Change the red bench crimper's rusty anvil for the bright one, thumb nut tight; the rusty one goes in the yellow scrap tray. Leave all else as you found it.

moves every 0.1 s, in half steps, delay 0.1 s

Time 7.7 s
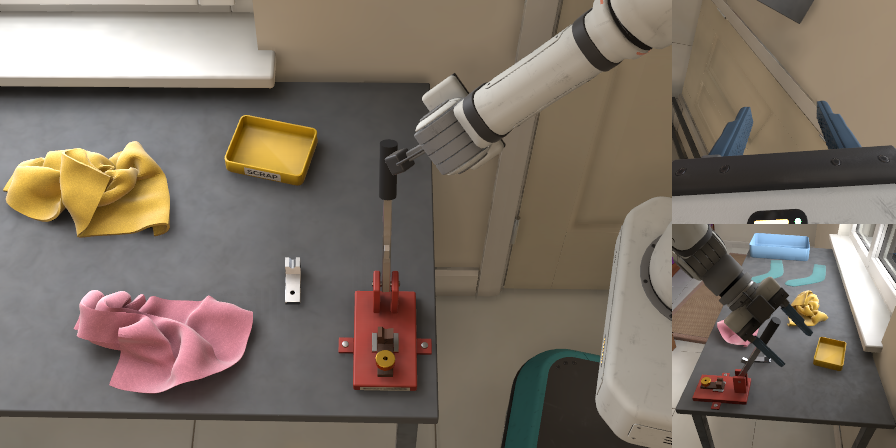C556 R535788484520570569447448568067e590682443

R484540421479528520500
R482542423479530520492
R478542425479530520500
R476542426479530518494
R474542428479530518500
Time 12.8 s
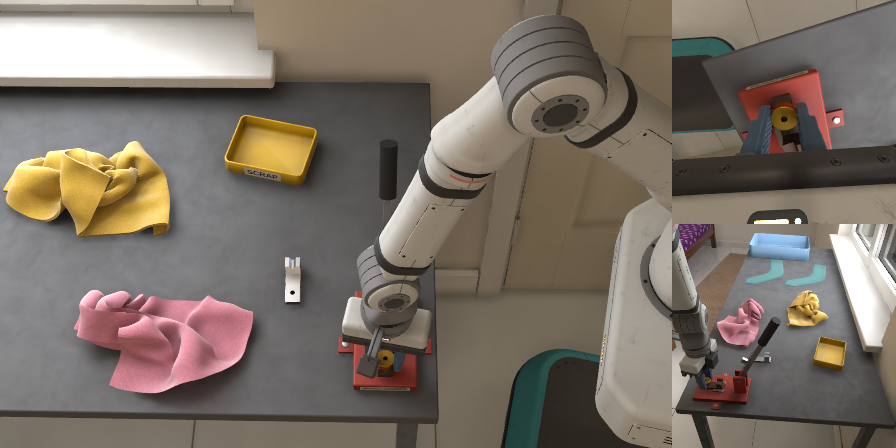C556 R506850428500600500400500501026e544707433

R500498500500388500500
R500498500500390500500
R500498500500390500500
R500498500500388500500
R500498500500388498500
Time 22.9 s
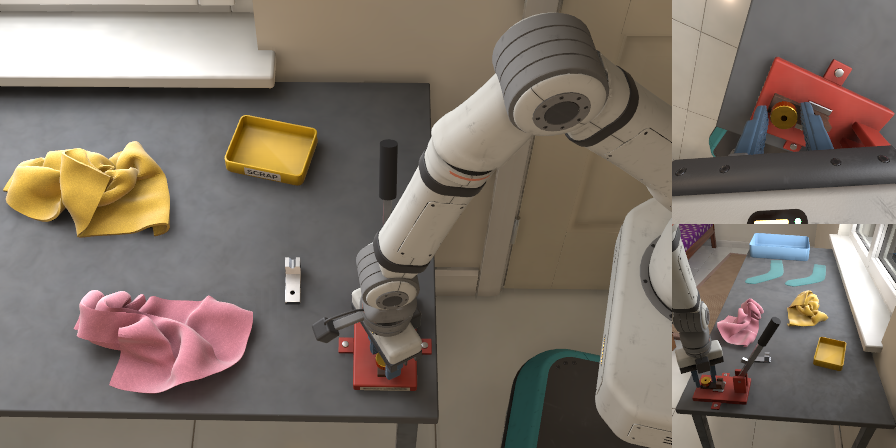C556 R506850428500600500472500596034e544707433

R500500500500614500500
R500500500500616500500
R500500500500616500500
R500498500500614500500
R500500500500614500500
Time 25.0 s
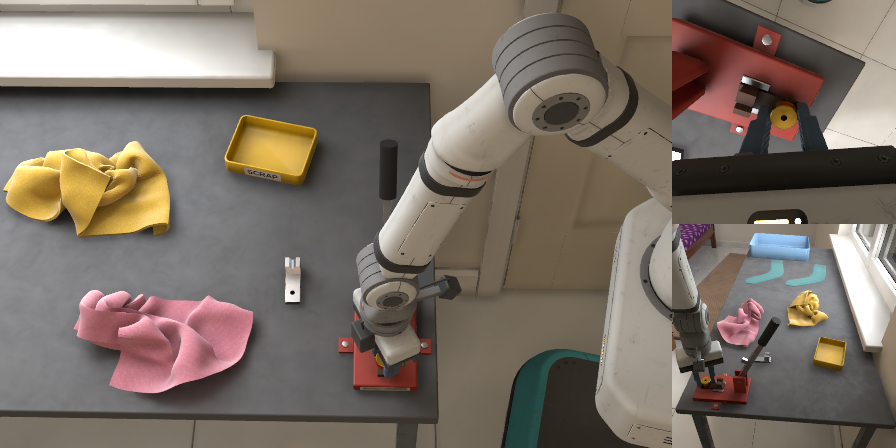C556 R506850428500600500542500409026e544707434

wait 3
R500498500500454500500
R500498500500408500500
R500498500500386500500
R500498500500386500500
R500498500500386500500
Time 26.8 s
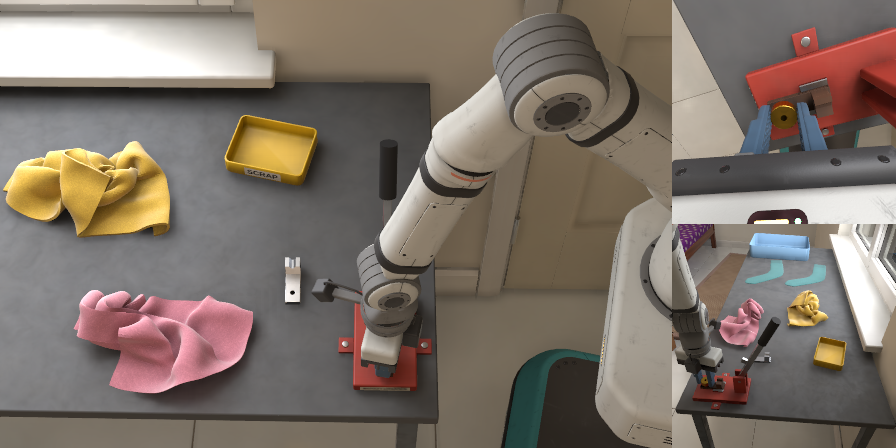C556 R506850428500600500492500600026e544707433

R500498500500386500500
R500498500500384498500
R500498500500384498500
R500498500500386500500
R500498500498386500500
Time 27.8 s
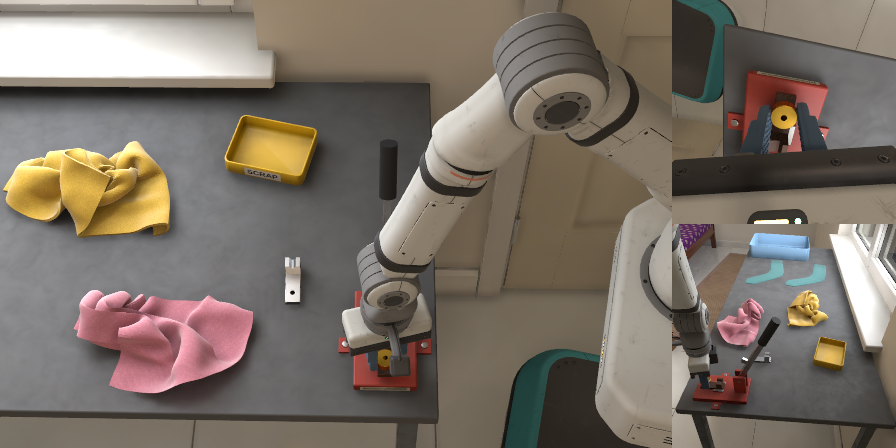C556 R506850428500600500411500455026e544707434

R500498500500386500500
R500498500500384500500
R500498500500392500510
R500498500500432500508
R500498500500474500500
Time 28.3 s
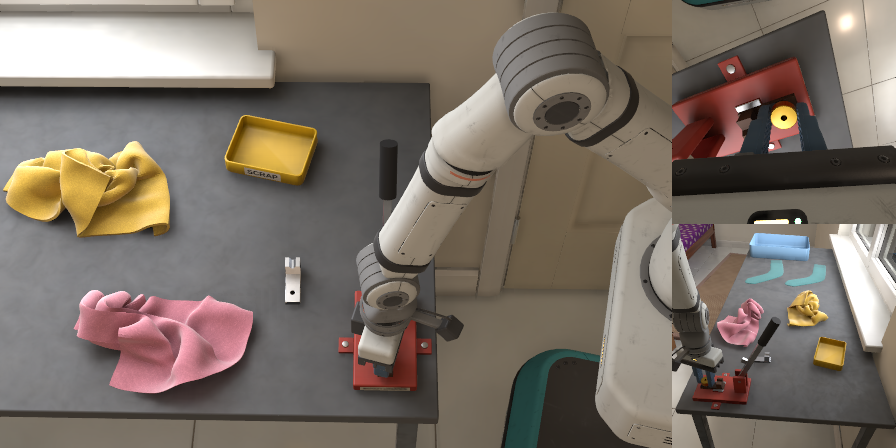C556 R506850428500600500487500401026e544707433

hold
hold
R500500500500500500500
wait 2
R502500500500546500500
R502500500500592500500
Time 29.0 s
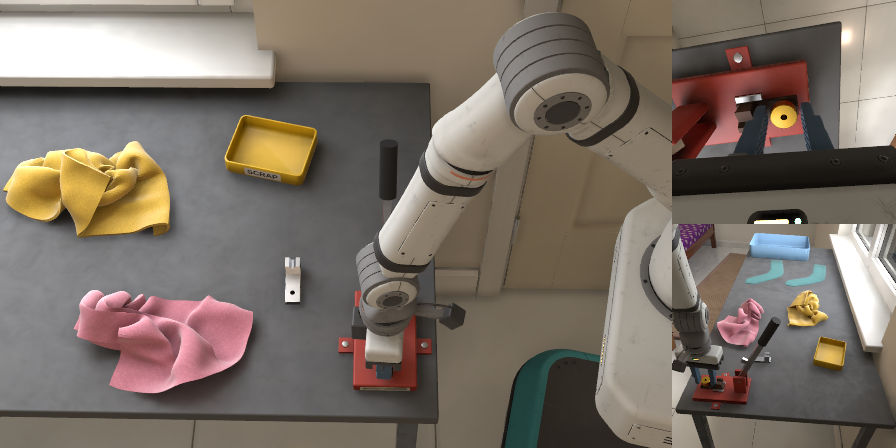C556 R506850428500600500481500402034e544707433

R502498500500612500500
R500498500500614500500
R500500500500614500500
R500500500500614500500
R500500500500614500500
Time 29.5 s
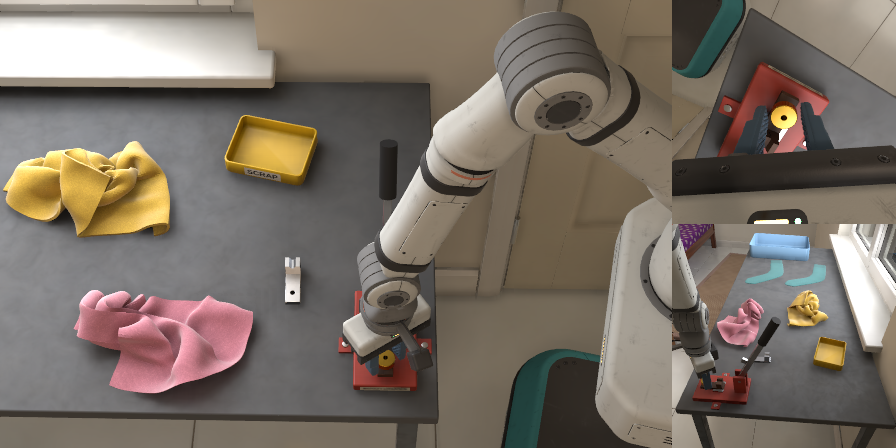C556 R506849428500600500406500465034e545707434

R500500500500616500500
R500500500500616498500
R500500500500614498500
R500498500500614500500
R500498500502614500500
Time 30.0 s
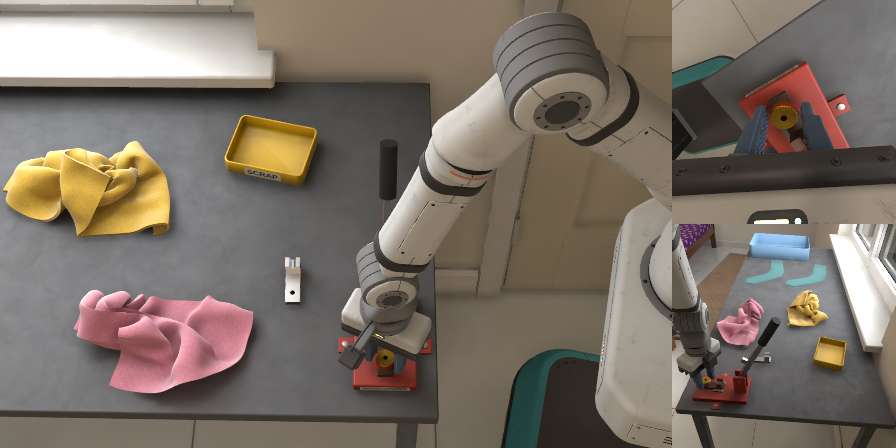C556 R506849428500600500422500562034e545707434

R500500500500614500500
R500500500500616500500
R502500502500616500500
R500498500500614500500
R500500500500614500500
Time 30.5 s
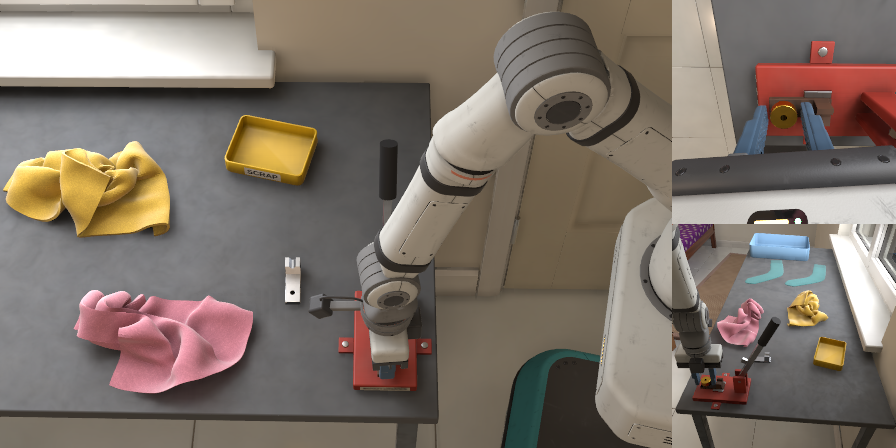C556 R506849428500600500513500599034e545707433

R500500500500614500500
R502500500500614500500
R500500500500616500500
R500500500500616500500
R500500500500614500500
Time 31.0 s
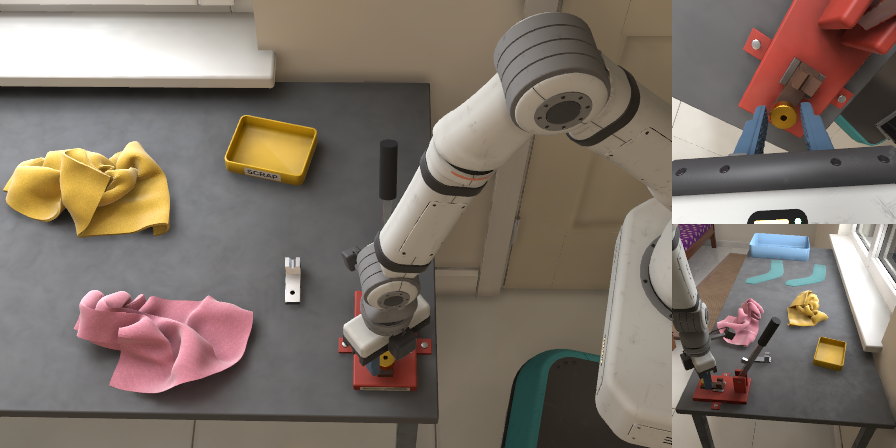C556 R506850428500600500592500540034e545707433

R500498500500614500500
R500498500500614500500
R500500500500614500500
R500500500500614500500
R500500500500616500500
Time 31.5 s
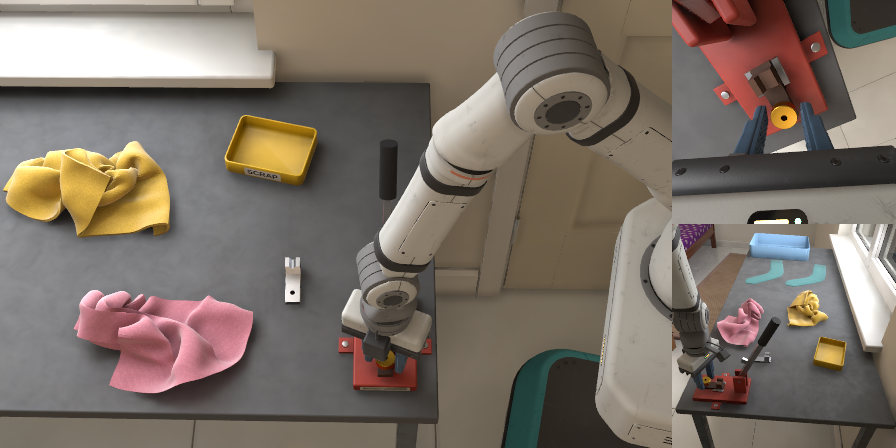C556 R506849428500600500582500443034e545707434

R500500500500608500500
R500500500500568500500
R500500500502526500500
hold
R500498500500500500466
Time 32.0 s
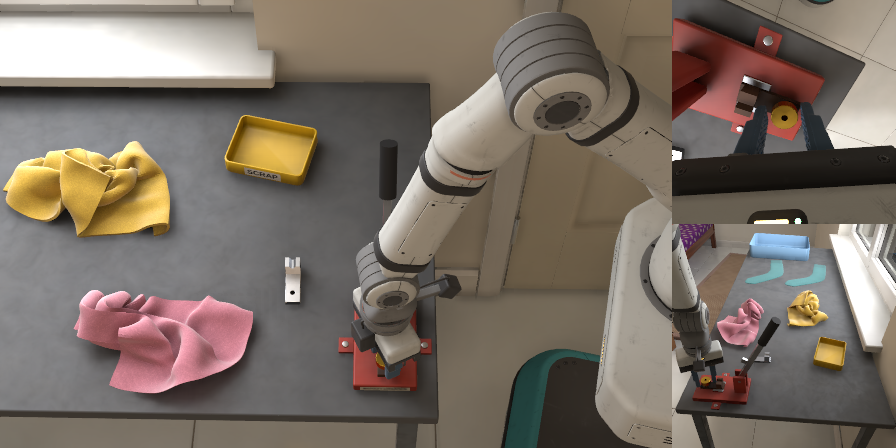C556 R506850428500600500543500410034e544707433

hold
hold
R500500500
hold
hold
R500500500500454500500
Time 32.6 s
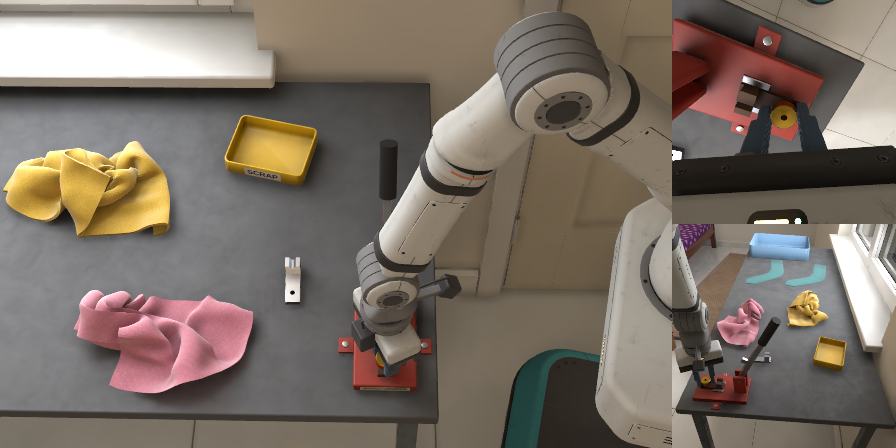C556 R506849428500600500543500410026e545707433

R500500500500408500500
R500500500500386500500
R500500500500386500500
R500500500500386500500
R500500500500386500500
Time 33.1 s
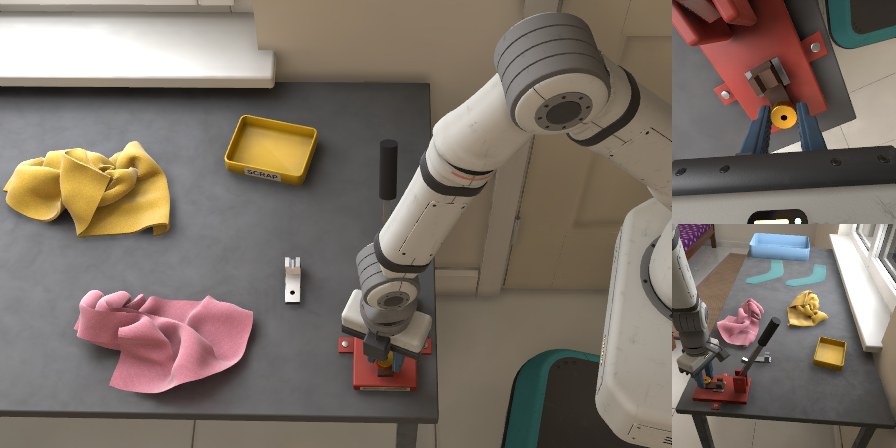C556 R506849428500600500598500480026e545707433

R500500500498386500500
R500500500498386500500
R500500500500384500500
R500500500500384500500
R500500500500386500500
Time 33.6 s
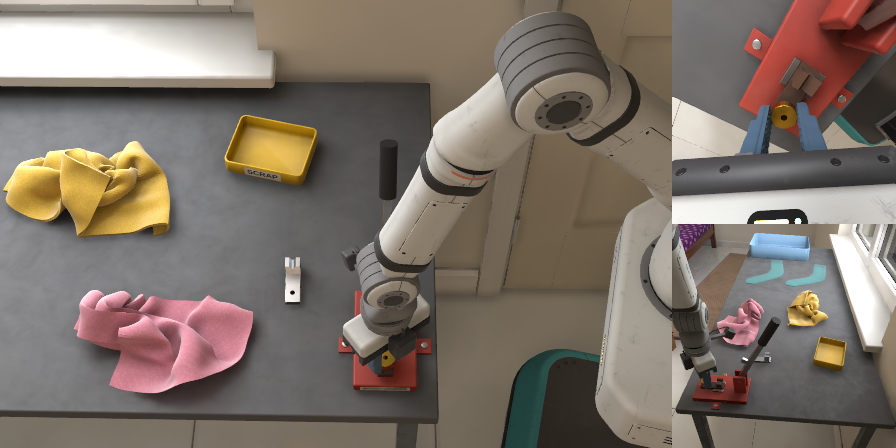C556 R506849428500600500568500574026e545706433

R500500500500386500500
R500500500500386500500
R500500500500386500500
R500500500500384500500
R500500500500384500500
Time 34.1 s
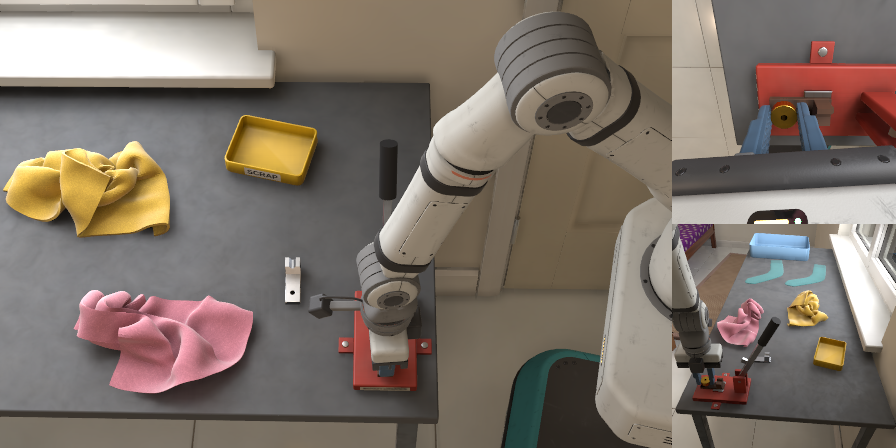C556 R506849428500600500472500596026e545706433

R500500500500386500500
R500500500500386500500
R500500500500384500500
R500500500500384500500
R500500500500386500500
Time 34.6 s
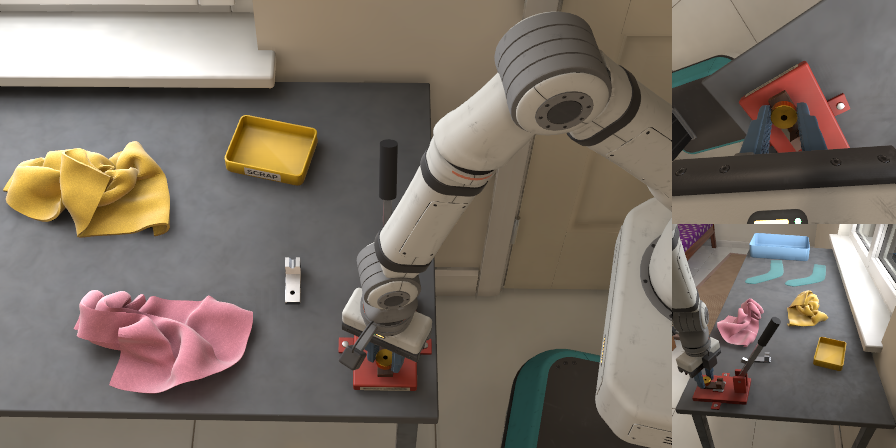C556 R506849428500600500403500525026e545706433

R500500500500386500500
R500500500500386500500
R500500500500386500500
R500500500500384500500
R500500500500384500500
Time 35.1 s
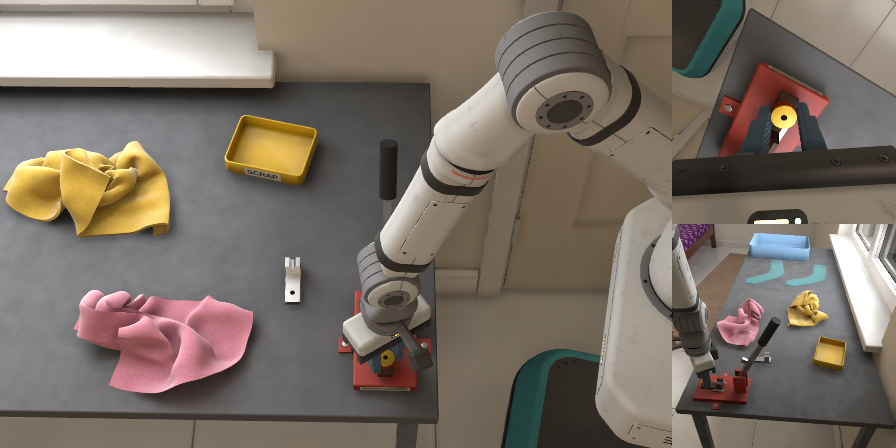C556 R506849428500600500428500430026e545706433

R500500500500386500500
R500500500500394500510
R500500500500430500508
hold
hold
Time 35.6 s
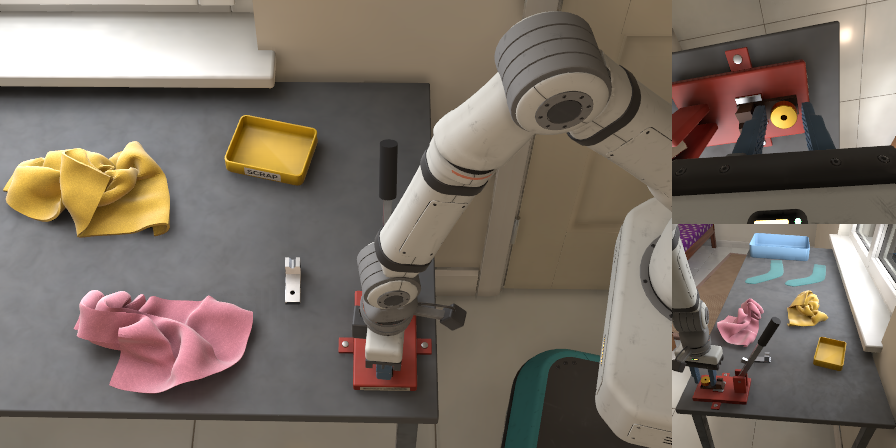C556 R506849428500600500492500400035e545706433

R500498500500500500500
hold
hold
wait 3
R500500500500546500500
R500500500500592500500
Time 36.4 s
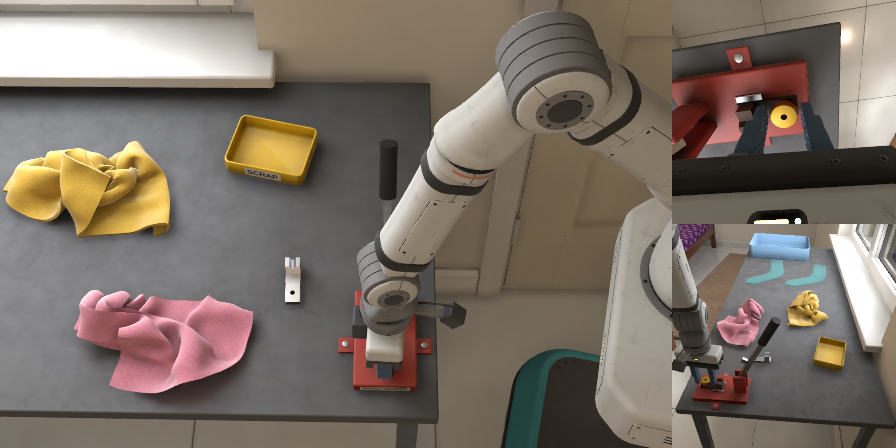C556 R506849428500600500481500402034e545706434

R500500500500614500500
R502500500500614500500
R502500500500614500500
R500500500500614500500
R500500500500614500500
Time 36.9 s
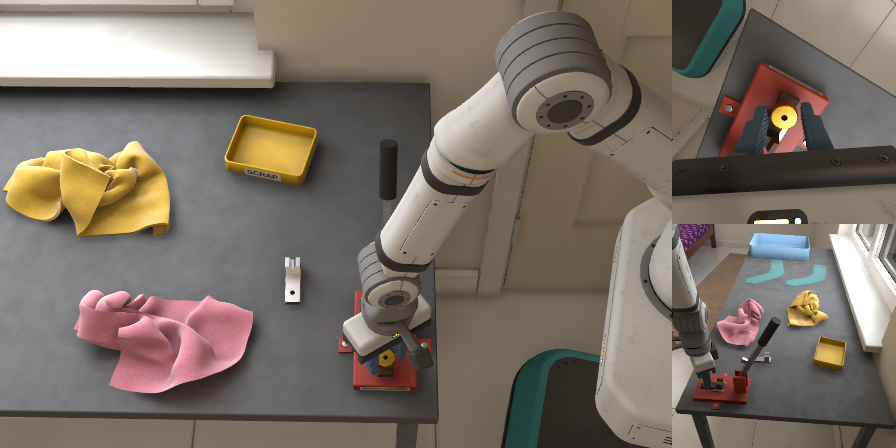C556 R506849428500600500406500465034e545706433

R500500500500614498500
R500500500500616498500
R500500500500616500500
R500500500500614500500
R500500500500614500500
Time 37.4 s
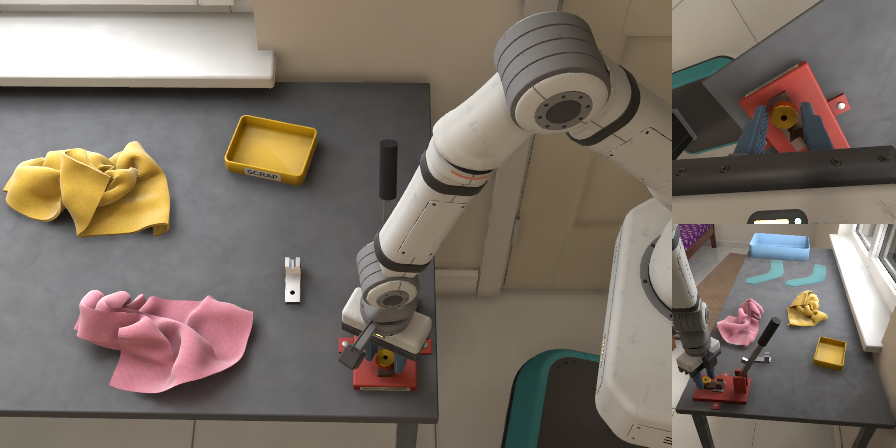C556 R506849428500600500422500562034e545706434

R500500500500614500500
R500500500500614500500
R500500500500614500500
R500500500500616500500
R500500500500616500500
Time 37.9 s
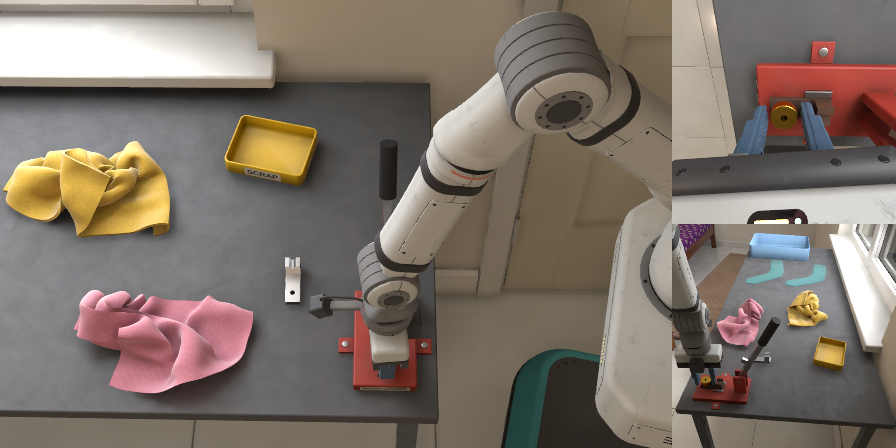C556 R506849428500600500513500599034e545706433

R500498500500614500500
R500500500500614500500
R500500500500614500500
R502500500500614500500
R500500500500614500500
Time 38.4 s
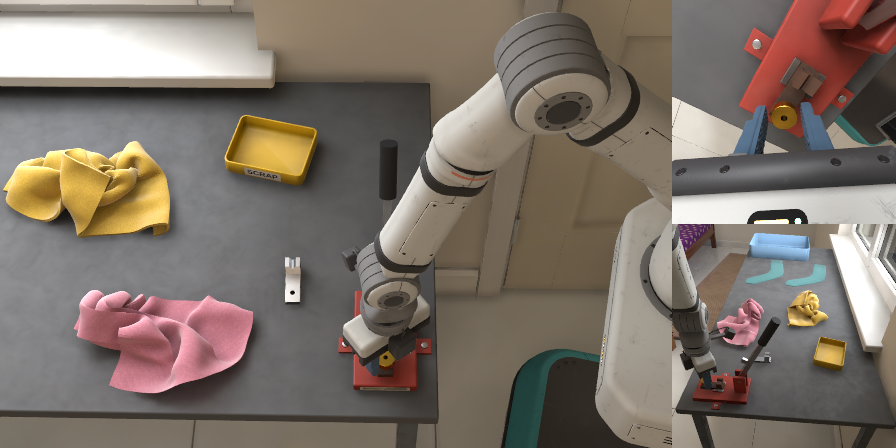C556 R506849428500600500591500540034e545706433

R500500500500616500500
R500500500500616500500
R500500500500614500500
R500500500500614500500
R500500500500614500500
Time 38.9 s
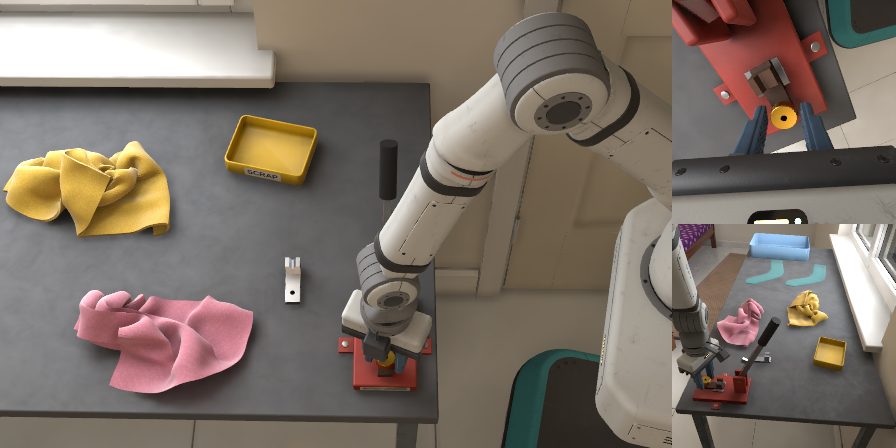C556 R506849428500600500582500442034e544707433

R500498500500608500500
R500498500500570500500
hold
hold
R502500500500500500466
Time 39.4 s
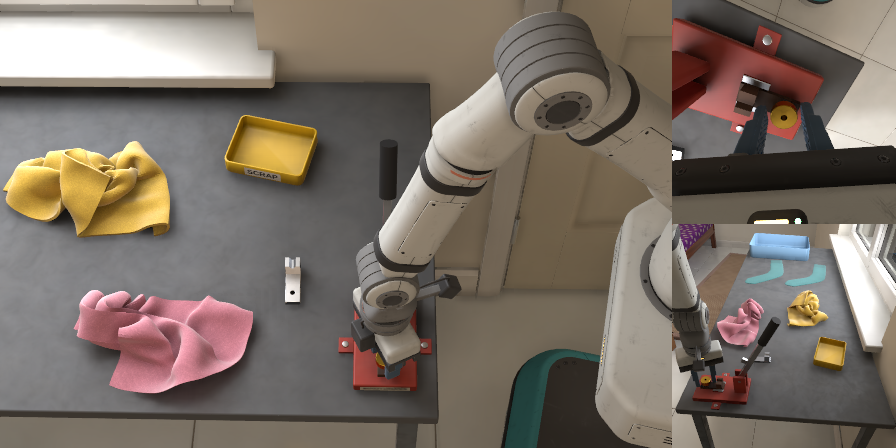C556 R506849428500600500543500410034e545707434

hold
R500500500
hold
hold
hold
hold
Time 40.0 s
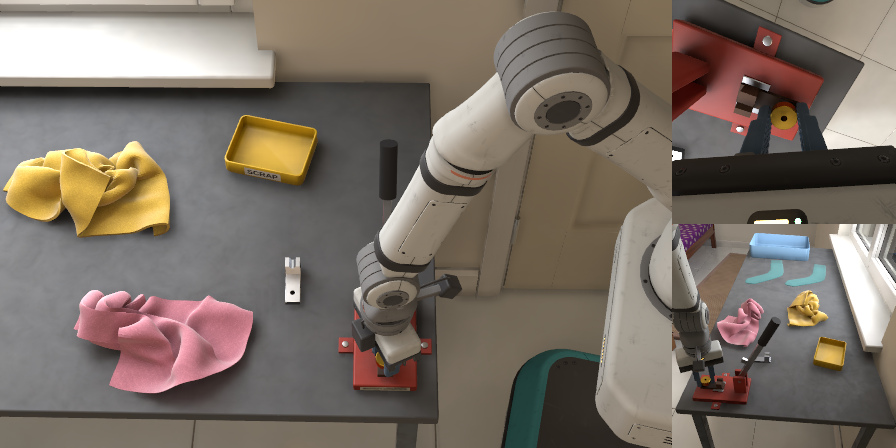C556 R506849428500600500542500409026e545707434

hold
R500500500500454500500
R500500500500410500500
R500500500500388500500
R500500500500388500500
R500500500500388500500
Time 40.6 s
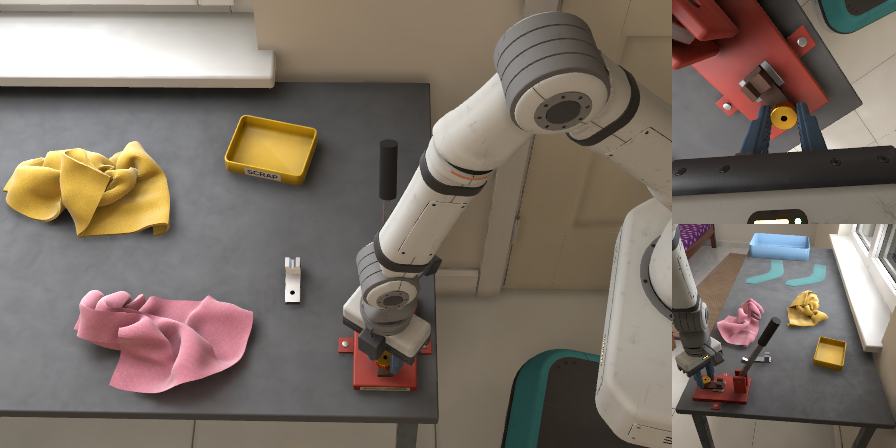C556 R506849428500600500591500459026e545707433

R500500500500388500500
R500500500500386500500
R500500500500386500500
R500500500500388500500
R500500500498388500500
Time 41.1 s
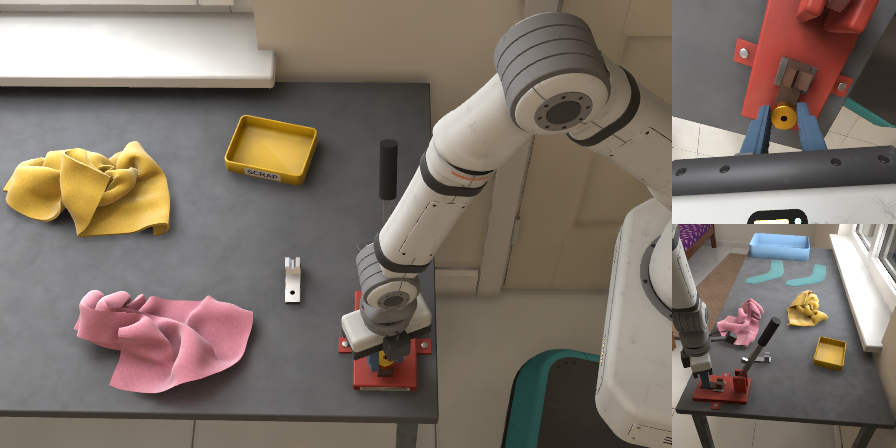C556 R506849428500600500583500556026e545707433

R500500500498388500500
R500500500500386500500
R500500500500386500500
R500500500500388500500
R500500500500388500500
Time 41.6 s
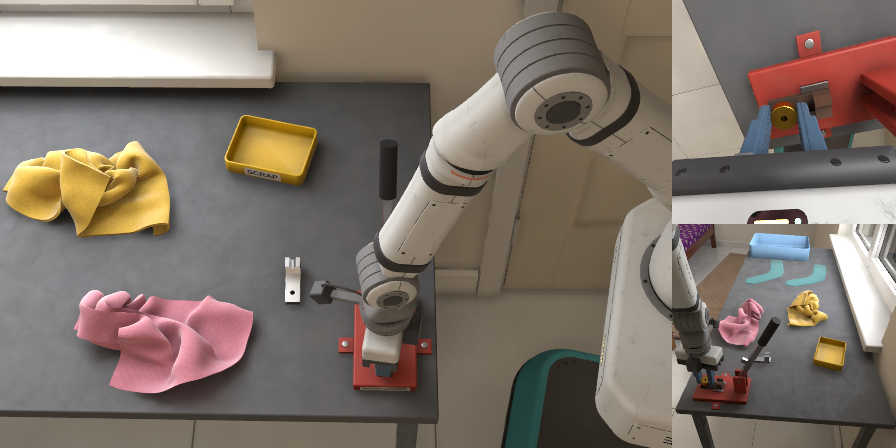C556 R506849428500600500497500600026e545707433

R500500500500388500500
R500500500500388500500
R500498500500386500500
R500498500500386500500
R500496500500388500500
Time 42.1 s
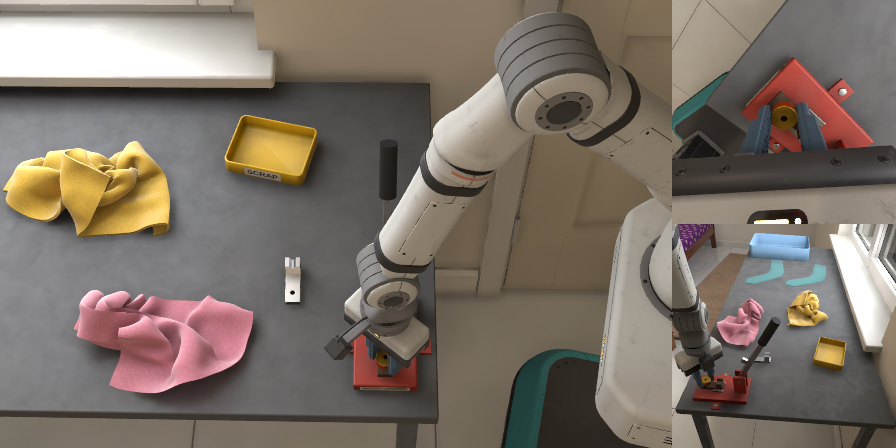C556 R506849428500600500414500550026e545706433

R500496500500388500500
R500494500500386500500
R500494500500386500500
R500492500500388500500
R500492500500388500500
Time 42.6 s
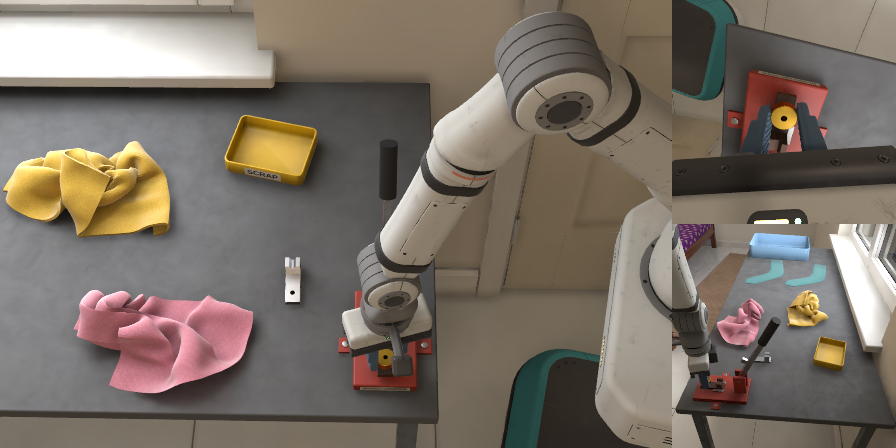C556 R506848428500600500416500445026e545706433

R500494500500394500500
R502498500500432498500
R502498500500474498500
R500500500500496500500
hold
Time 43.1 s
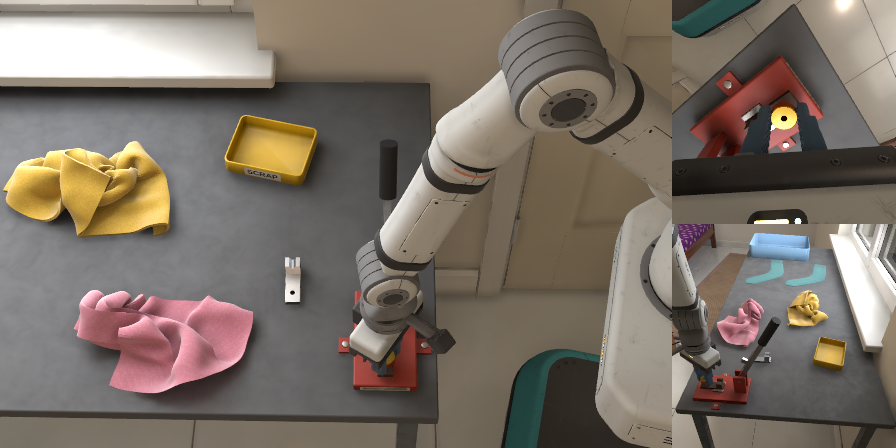C556 R506848428500600500445500417026e546706433

hold
R500478500500504500500
R496458500500508500500
R488454501500520500500
R482468501500530500500
R476482502500536500500
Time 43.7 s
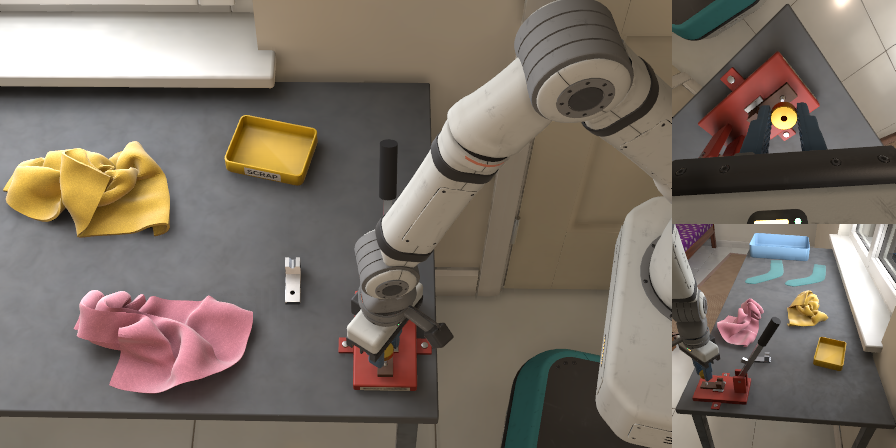C556 R504841428500600500437500422026e550702434

R476488502500538500500
R474494500500538500500
R472498500500538500500
R470500500500538500500
R470502500500538500500
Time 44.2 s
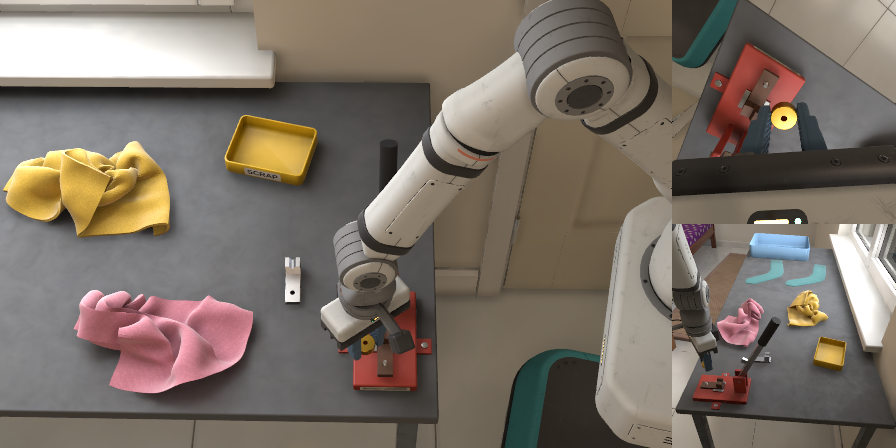C556 R498839428500600500415500448026e548703435

R470506500500538502500
R470510502500538502500
R470514502500538500500
R472516500500538500500
R474518500500538500500
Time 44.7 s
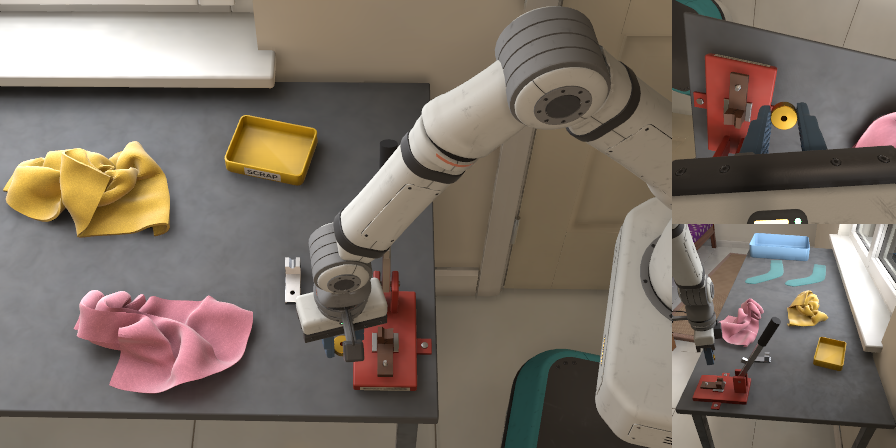C556 R490841428500600500402500480026e543708435

R476520502500538500500
R478528502500538500500
R480538502500536500500
R486544501500526500500
R492546501500514500500
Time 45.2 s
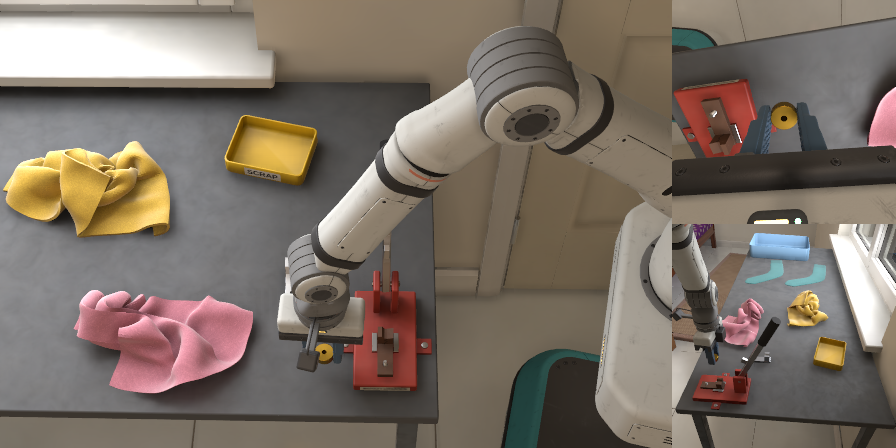C556 R484849429500600500401500513026e536715435

R498536500500506502500
R500526500
hold
R500504500
hold
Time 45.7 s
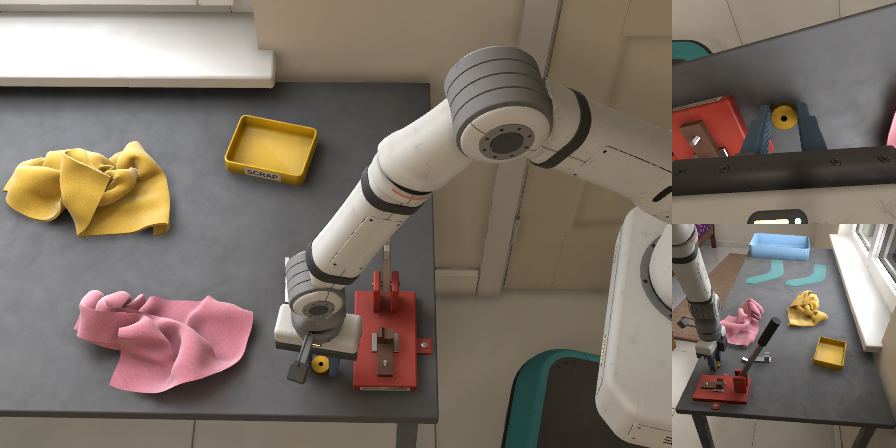C556 R483856429499600500402499518026e533719434

hold
R500500500500500498516
hold
hold
hold
hold
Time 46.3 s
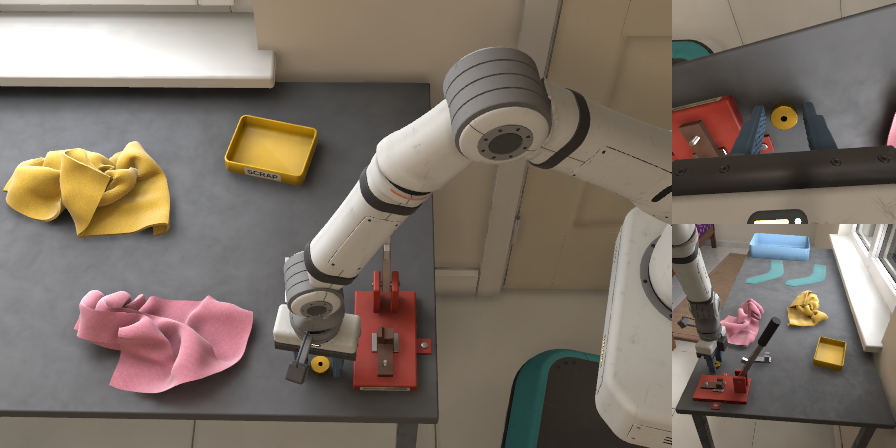C556 R483856429500600500402500518042e533719434

hold
R502500500
hold
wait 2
R500474500500506502500
R500450500500512502500
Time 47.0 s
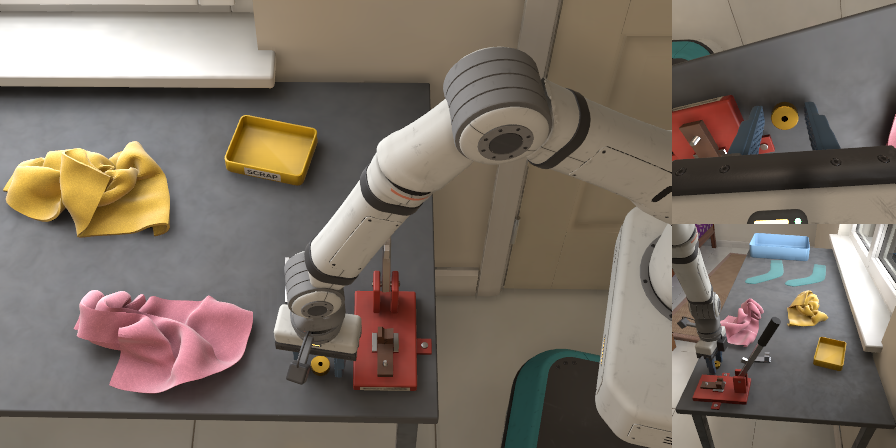C556 R483856429500600500402500518042e534718434

R500446500502522506500
R502462500505532508500
R502474498505538508500
R504478498503540508500
R504482500503540508500
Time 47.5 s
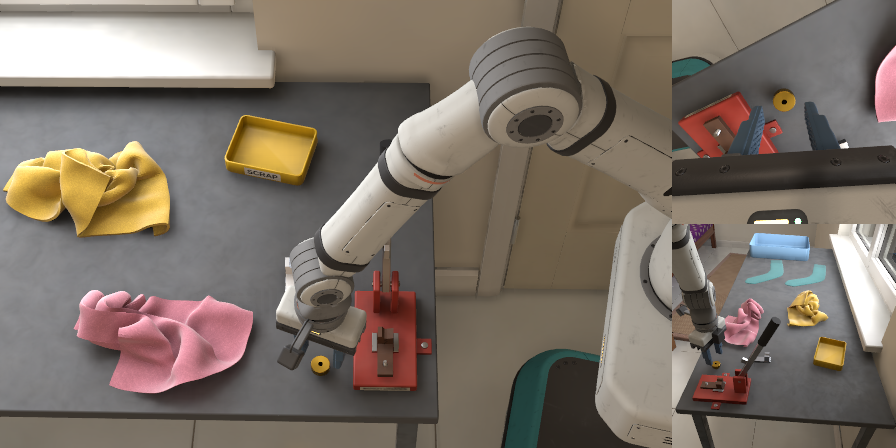C556 R484845429495600503409494542042e540711434

R506486500503538508500
R506488498503538508500
R504486498503540508500
R506488500503540508500
R506488500501540508500
